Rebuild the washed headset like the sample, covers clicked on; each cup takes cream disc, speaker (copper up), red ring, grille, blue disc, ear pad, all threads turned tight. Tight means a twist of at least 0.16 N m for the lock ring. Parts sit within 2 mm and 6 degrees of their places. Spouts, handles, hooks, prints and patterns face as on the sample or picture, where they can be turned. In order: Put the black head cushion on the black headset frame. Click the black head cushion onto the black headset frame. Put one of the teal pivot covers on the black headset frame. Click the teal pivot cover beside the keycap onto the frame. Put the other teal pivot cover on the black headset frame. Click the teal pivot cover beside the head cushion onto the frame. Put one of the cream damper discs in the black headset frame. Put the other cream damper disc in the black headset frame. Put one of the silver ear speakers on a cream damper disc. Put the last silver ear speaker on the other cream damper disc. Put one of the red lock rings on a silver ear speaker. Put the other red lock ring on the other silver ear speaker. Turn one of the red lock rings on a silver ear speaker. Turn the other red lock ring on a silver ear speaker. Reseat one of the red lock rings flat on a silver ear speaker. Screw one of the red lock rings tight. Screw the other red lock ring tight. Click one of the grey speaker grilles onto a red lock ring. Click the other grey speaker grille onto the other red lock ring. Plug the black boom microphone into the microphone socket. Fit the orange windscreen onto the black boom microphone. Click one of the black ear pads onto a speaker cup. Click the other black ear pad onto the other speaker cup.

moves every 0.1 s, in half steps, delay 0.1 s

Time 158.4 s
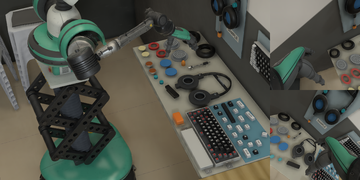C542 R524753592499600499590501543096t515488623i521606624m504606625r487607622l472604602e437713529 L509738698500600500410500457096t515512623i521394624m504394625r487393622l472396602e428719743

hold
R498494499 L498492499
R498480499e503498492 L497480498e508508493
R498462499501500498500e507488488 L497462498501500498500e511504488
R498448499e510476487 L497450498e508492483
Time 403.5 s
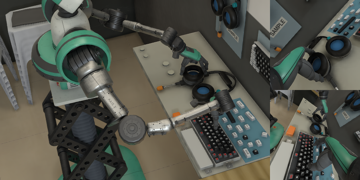C542 R552791527499600499505501600068t515505624i524589626m506588625r490540566l478539560e476750482 L540797608500600499400500497092t515505625i523398626m506398626r490458556l478458551e454757667

L498512499
L500510500
L500510500
L500510500
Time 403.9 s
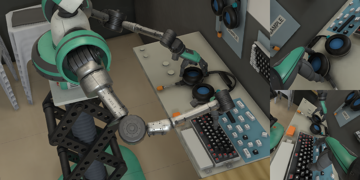C542 R552791527499600499505501600068t515505624i524589626m506588625r490540566l478539560e476750482 L540799608500600499400500497092t515506624i523399626m506398626r490457556l478458551e453758667

L500510500
L500510500
L500510500
L500500500
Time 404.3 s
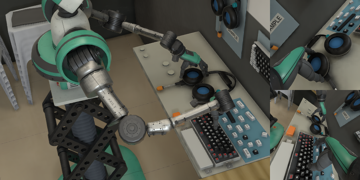C542 R552791527499600499505501600068t515505624i524589626m506588625r490540566l478539560e476750482 L540801608500600499400500497092t515506624i523399626m506399626r490457556l478458551e453759667

hold
hold
Lt501456499i499525503
L499500502
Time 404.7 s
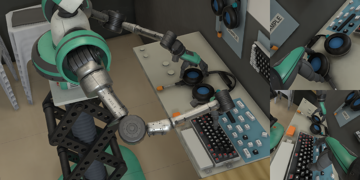C542 R552791527499600499505501600068t515505624i524589626m506588625r490540566l478539560e476750482 L540801608500600499400500497092t515506624i523399626m506399626r490457556l478458551e453759667

hold
hold
L499502502
L499506502
L497512500
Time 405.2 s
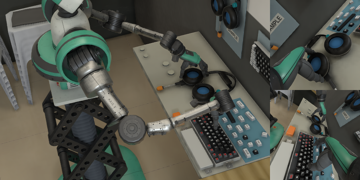C542 R552791527499600499505501600068t515505624i524589626m506588625r490540566l478539560e476750482 L540801608501600499400501497092t515506624i524399626m506398626r490457556l478458551e453759667

L497516500
L496518502
L496524502
L496528502
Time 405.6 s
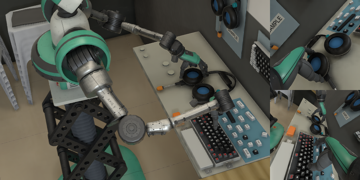C542 R552791527499600499505501600068t515505624i524589626m506588625r490540566l478539560e476750482 L540802608502600499400502497092t514506624i524399626m506398626r490457556l478458551e452759667

L493532502t503452498i499522504m500521500
L493536502
L495538504
L494544505
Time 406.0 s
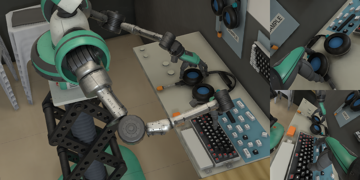C542 R552791527499600499505501600068t515505624i524589626m506588625r490540566l478539560e476750482 L540802608503600498400503497093t514505624i524398625m506398626r490457556l478458551e452760667

L492548504
L492552504
L504502501500500500500
hold
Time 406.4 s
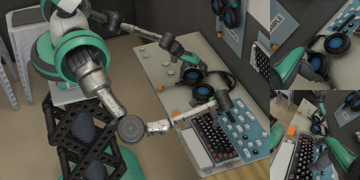C542 R551791526499600499505501600068t515505624i524589626m506588625r490540566l478539560e476750482 L540802608503600498400503497093t514505624i524397625m506398626r490457556l478458551e452760667

hold
L500506500
hold
hold
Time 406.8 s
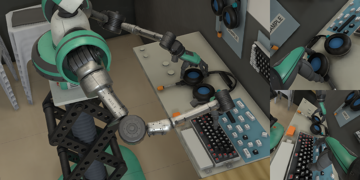C542 R552791527499600499505501600068t515505624i524589626m506588625r490540566l478539560e476750482 L541802608503600498400503497093t514506624i525398626m507398626r490457556l478458551e452760667

Lt502463501i498516503m500516500
L499504502t500488502i499505501m500505500
Lt500501500i500499500m500499500
Li500499500m500498500
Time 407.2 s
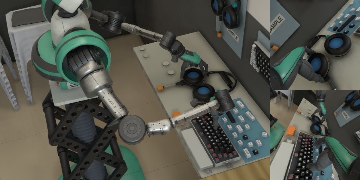C542 R552791527499600499505501600068t515505624i524589626m506588625r490540566l478539560e476750482 L541802608503600498400503497095t514507624i524398625m507398626r490457556l478458551e452760667

Lt500500501m500499500
hold
L500498500
L500482500
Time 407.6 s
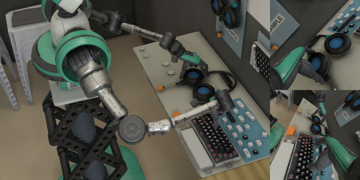C542 R552791527499600499505501600068t515505624i524589626m506588625r490540566l478539560e476750481 L541802608503600498400503497096t514511623i525396625m507396626r490457556l478458551e452760667

L500458500t500497500
L500426500t500497500
L496408502500500503500t500501500r500501502l500501501
L477406523t501502500r500500504l500502505e508468529
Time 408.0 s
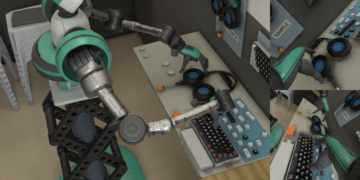C542 R552791527499600499505501600068t515505624i524589626m506588625r490540566l478539560e476750482 L540789608503600498400503497096t514508624i524397625m507397626r490457556l478459551e454757668

L457424547500500503500t501503500i499499500m500499499r500501504l500501504
L433456575502500504500r500503504l501502504
R499500502 L420486590r500502504l501501504
L427508580r500501505l501501504
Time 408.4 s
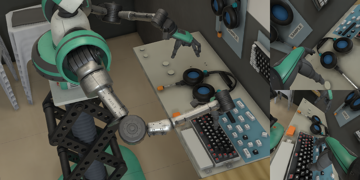C542 R552791527499600499505501600068t515505624i524589626m506588625r490540566l478539560e476750482 L528778622501600499400501497096t515510624i523397625m507396625r490460562l479461556e446753681

L446516557500500503500
L471518528
L490516510l500500501
hold
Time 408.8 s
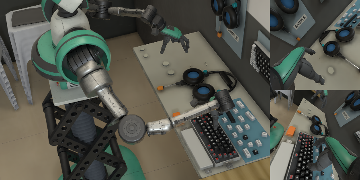C542 R552791527499600499505501600068t515505624i524589626m506588625r490540566l478539560e476750482 L521781630501600499400500497096t515511624i523397625m507396625r490460565l479461559e437753688

L500504500
hold
hold
hold
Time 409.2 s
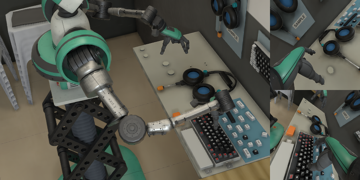C542 R552791527499600499505501600068t515505624i524589626m506588625r490540566l478539560e476750482 L521782630500600499400500497096t515511624i523397625m507396625r490460566l479461560e437754688

hold
hold
hold
hold
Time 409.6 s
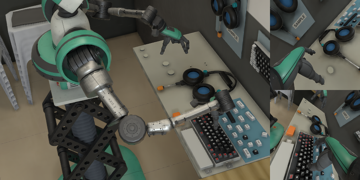C542 R552791527499600499505501600068t515505624i524589626m506588625r490540566l478539560e476750482 L521782630500600499400500497096t515511624i523397625m507396625r490460566l479461560e437754688

hold
hold
